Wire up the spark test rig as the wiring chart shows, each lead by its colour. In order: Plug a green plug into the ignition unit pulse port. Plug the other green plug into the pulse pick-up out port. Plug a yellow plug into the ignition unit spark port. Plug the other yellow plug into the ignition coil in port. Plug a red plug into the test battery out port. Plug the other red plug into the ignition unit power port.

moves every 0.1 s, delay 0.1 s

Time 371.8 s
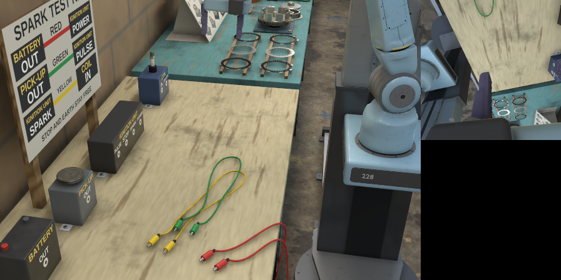C530 R512608554495600506402494521072e592554576

hold
B504500500
B514500500
B528500500
B542500500
B551500500
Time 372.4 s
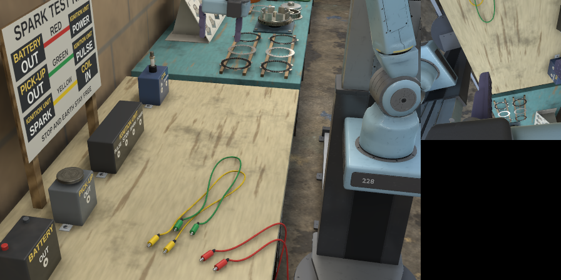C530 R510608547495600506402494521072e590554570

B556500500
B558499500
B557499499
B551500499
B541500500
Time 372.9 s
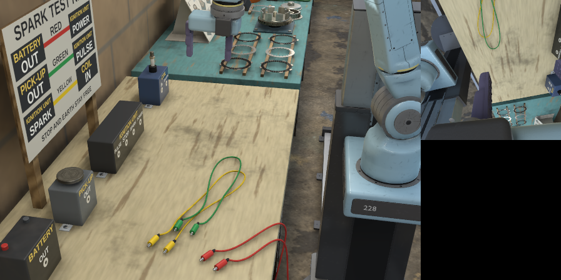C530 R504608516495600506402494521072e584554540

B529500500
B515500500
hold
hold
hold
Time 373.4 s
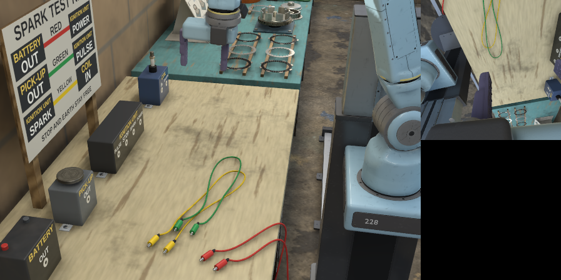C530 R502608506495600506402494521072e581554527

hold
hold
R498516494501501502460
R496534488501501505460
R494545484500502508460
R494549483498502510467
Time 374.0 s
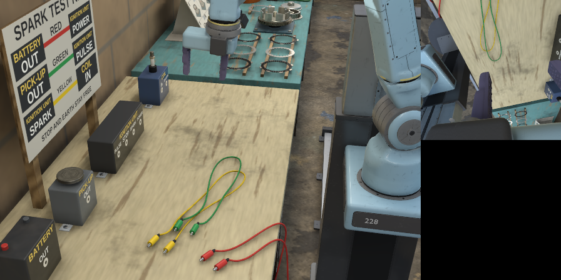C530 R501615504492599507403491522060e581554526

R493552482495502511500
R493551481492502511500
R494551481488502509500
R495552481484502506500
R495552482482501503500
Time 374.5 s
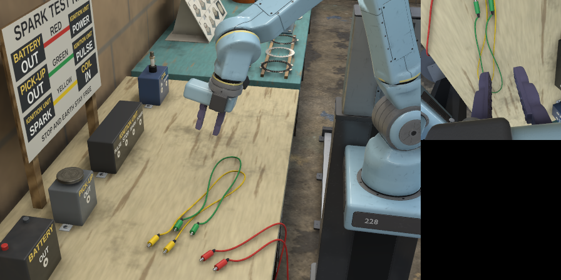C530 R497642494475597496407477528027e576556524

R496551483481500500500e462516518
R497550485482500496500
R498549487483500493500
R499541489486499492500
R500532493490499493500
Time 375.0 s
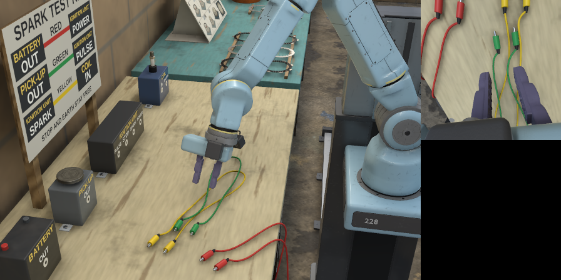C530 R495670485478591466407490534027e555566534

R500518497494500496500
R500506499
hold
hold
hold
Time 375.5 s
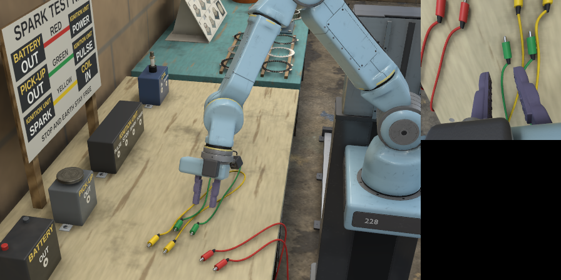C530 R495679483484589457406500535027e545574541

hold
R491507494502500499492
R483515489503501499500
R485522488502501499500
R491524493502501500500
R495522496
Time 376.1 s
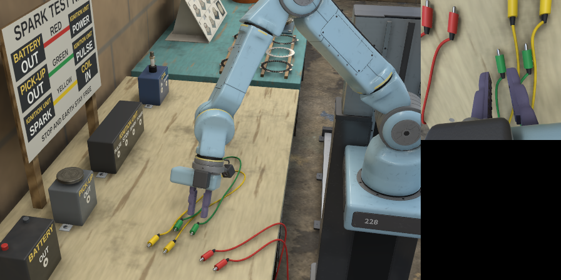C530 R490684479485590460406500535019e540578535

R498516498
R499509501
hold
R500500500
hold
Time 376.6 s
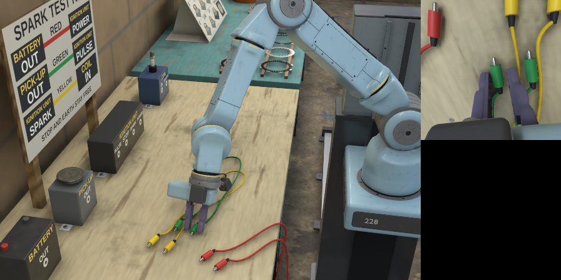C530 R489692478485591461407500536019e535583533

hold
hold
R500500500500500499481
hold
R500500500500500500500
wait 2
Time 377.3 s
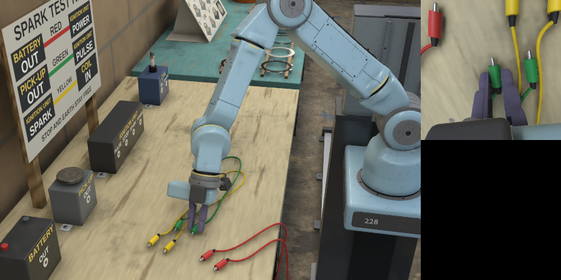C530 R489692478485591461407500536012e535583533

hold
hold
hold
R498485504500504500500
R496470509500508500500
R493466518500513500500
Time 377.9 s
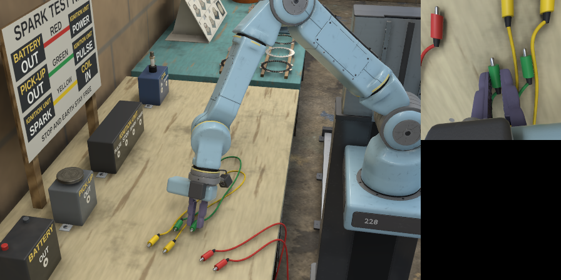C530 R488687480483591461408500540011e537581533

R489471524500516500500
R487476527500518500500
R486480529500518500500
R486484529500518500500
R486487530501518500500
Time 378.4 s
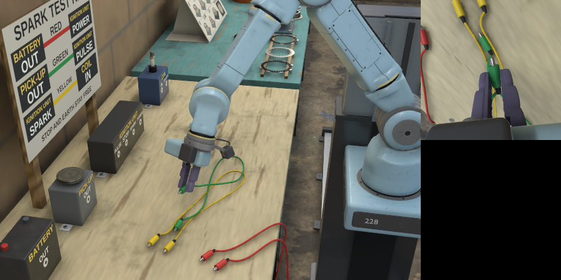C530 R482673494472591468425500566011e548571534

R486490529501518500500
R485492529500518500500
R484493530500518500500
R484493530501518500500
R484495529501518500500
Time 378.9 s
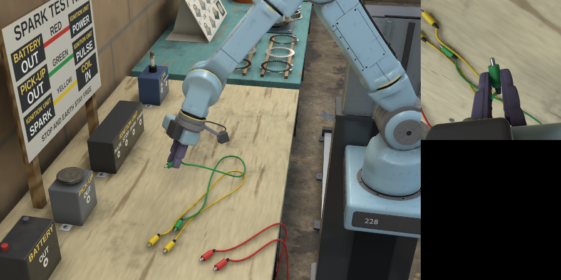C530 R474668510463591479452500588011e552568532

R484496529500518500500
R483498530500518500500
R482498530501518500500
R480499530501518500500
R479500529500518500500
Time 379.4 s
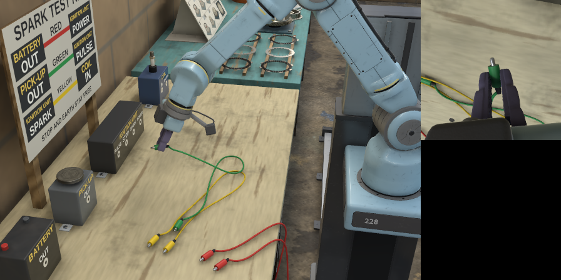C530 R464666526459591493484500599011e550570529

R476503529500518500500
R474505528500518500500
R473507523501516500500
R476508516501513500500
R486505507500507500500
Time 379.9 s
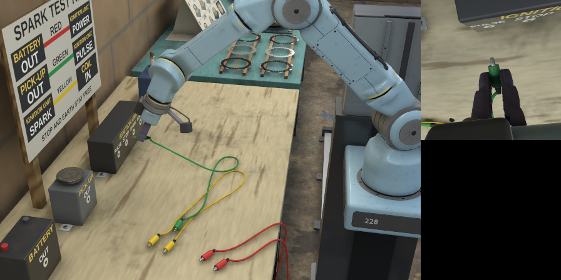C530 R451669540459591506516500599011e540578525

hold
R500500501
hold
hold
hold
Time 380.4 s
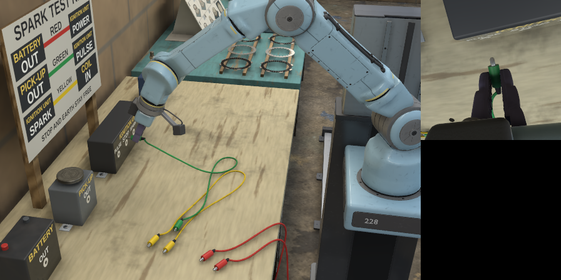C530 R449670541459591508520500598011e537581523

R500499500
hold
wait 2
R499513498
R497525496
R494529497
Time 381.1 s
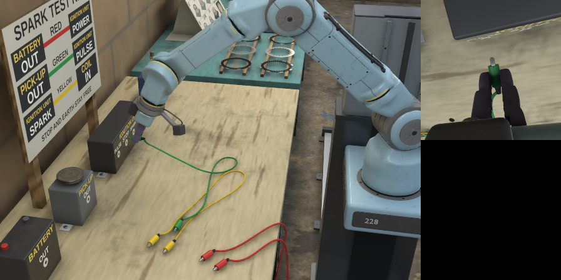C530 R449671541459591508520500598011e537582523

R491522499
R489514500
R488507501
R490502502
R492501502
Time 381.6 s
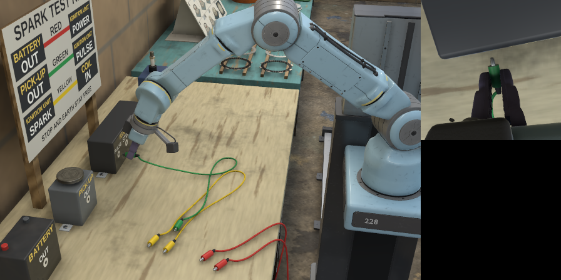C530 R443682540459591508520500598011e530590523

R492500502
R491500503
R489500503501500500500
R488501503501500500500
R490501503
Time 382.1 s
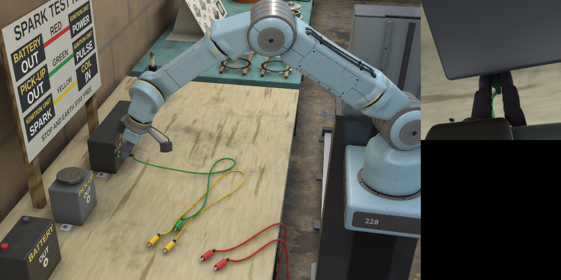C530 R440682541461592508520500598011e528593523

hold
hold
R498500501
R502500500
hold
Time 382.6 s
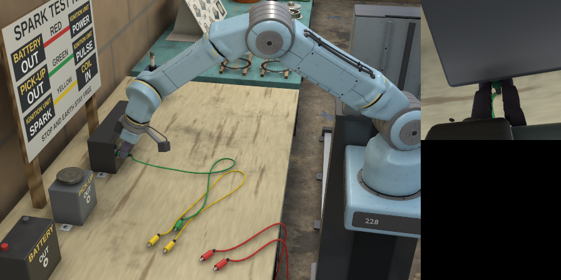C530 R439682541461592508520500598011e527593523

R503500500
hold
hold
R503500500500501499516
hold
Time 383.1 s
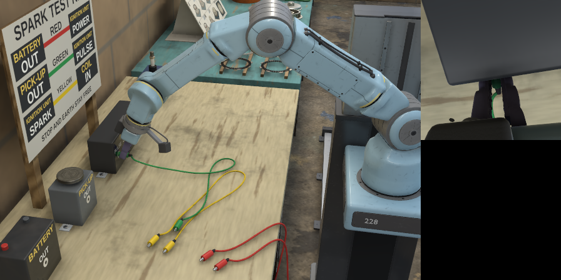C530 R439682541459591508519500598011e528592523

hold
R500500501500500500500
R500498500
R499495498
R503487496500499500500
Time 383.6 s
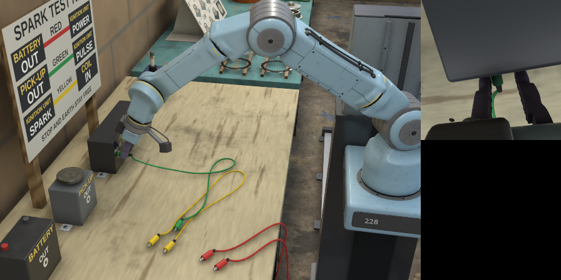C530 R440681541460591508520500598027e528592523

R510476494500498500500
R518470492500493500500
R523472487500486500500
R525479484500483500500
R525485480500482501500
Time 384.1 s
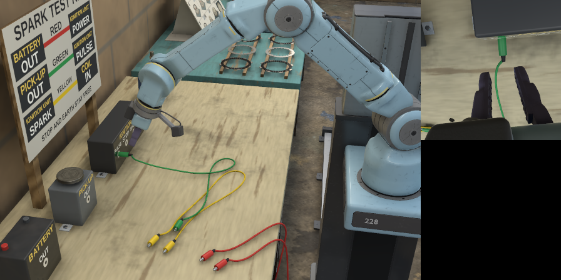C530 R448669536459591503505500600027e536582524

R524490477499481501500
R523494477499481500500
R521497477500481500500
R520498475500481500500
R519500475499482500500
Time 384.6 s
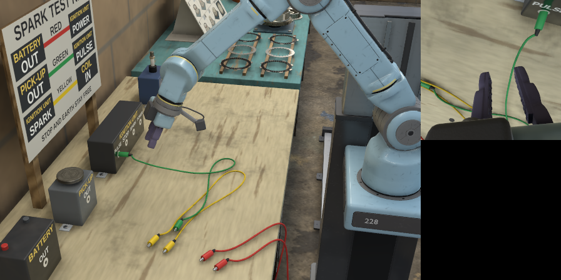C530 R461665524459591488470499596027e547572530

R519501475499482500500
R519502475499481500500
R518503475499481500500
R517504475499482500500
R517506473499481500500
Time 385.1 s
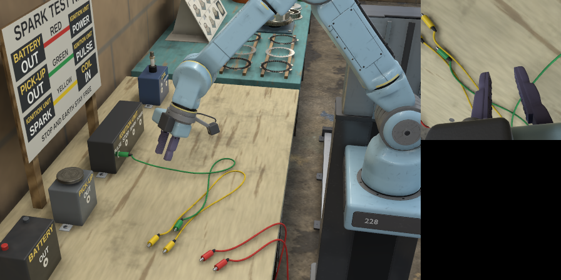C530 R471666510466590474439500579027e551569536

R517508473500481501500
R516510474500482501500
R516513473499482500500
R515517473499482499500
R512520476499482500500
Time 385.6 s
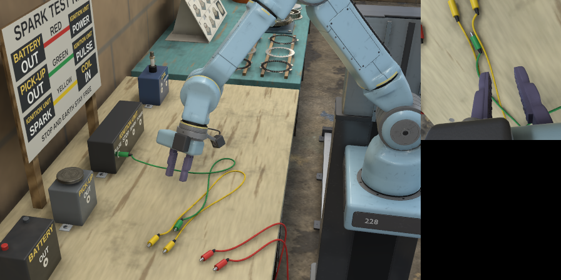C530 R480671495476590463416500554027e548571538

R509524481499484500500
R505520489499489500500
R502510495
hold
hold
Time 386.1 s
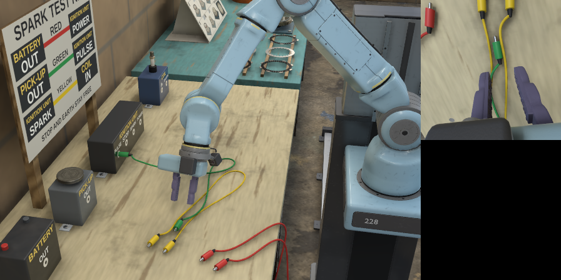C530 R483680488484590459407500536027e541578540

R492501489500500500473
R485502478
R482506471
R482510470
R485516475
